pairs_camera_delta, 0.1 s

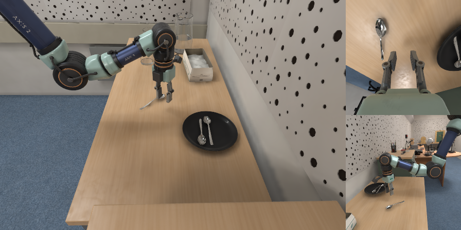R -34 -74 782, -2 74 67, 84 37 -39, 35. Base. Camera 1274, 2 -74 -67

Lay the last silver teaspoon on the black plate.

position x=-40 y=-15 z=+23 rotation rx=+0.1 ry=+6.0 rz=+6.0
